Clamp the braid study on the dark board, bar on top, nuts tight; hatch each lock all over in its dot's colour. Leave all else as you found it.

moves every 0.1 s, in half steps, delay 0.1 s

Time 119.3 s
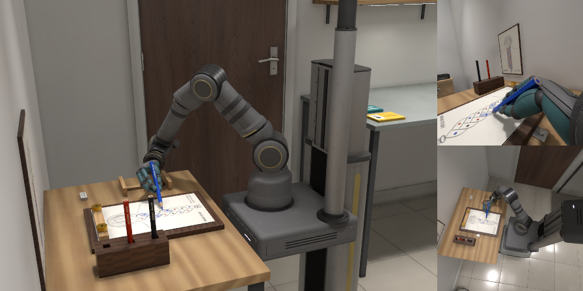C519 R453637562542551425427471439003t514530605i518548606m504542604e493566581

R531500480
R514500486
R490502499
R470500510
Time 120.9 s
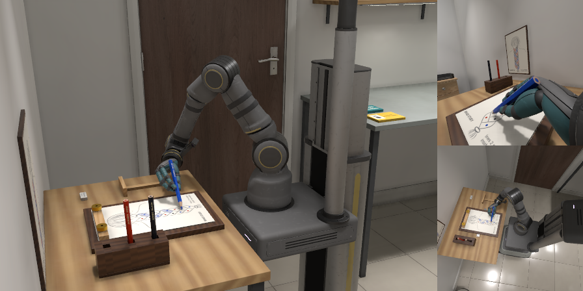C519 R467636560542552425426471439003t513530605i518548606m504542604e501560581

hold
R501504504
R503508508
R503510508
R500506503
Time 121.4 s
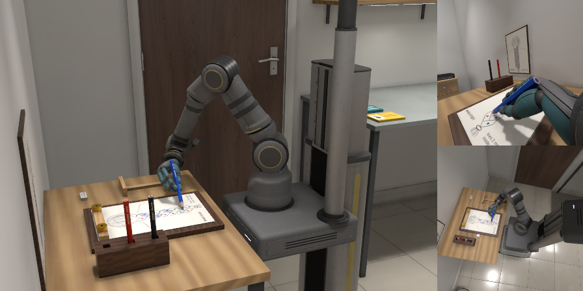C519 R468637561542552425427471439003t513530605i518548606m504542604e500560581

R493504487
R486502472
R481500468
R484500473
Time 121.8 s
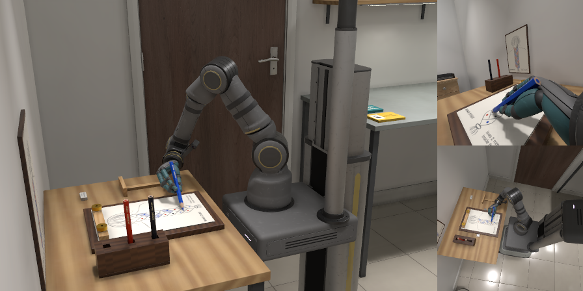C519 R468637561542551425426471439003t514530605i518548606m504542604e499560581

R494500494
R506500514
R513500530
R515500534
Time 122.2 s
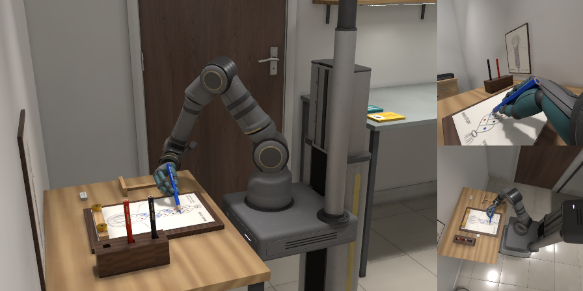C519 R466637558542551425427471439003t514530605i518548606m504542604e499560580

R510500527e494504503
R502500516
R493500496
R486502478t502508497
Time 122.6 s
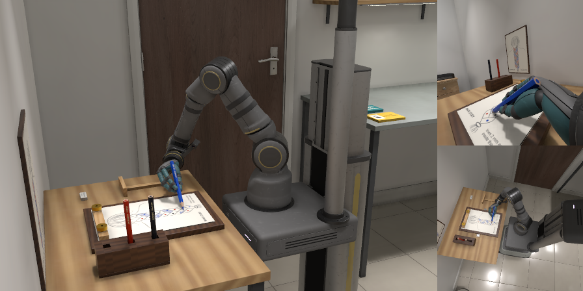C519 R468637562542551425426471439003t514530605i518548606m504542604e499561581

R481502465
R480500461
R483500469
R487500485
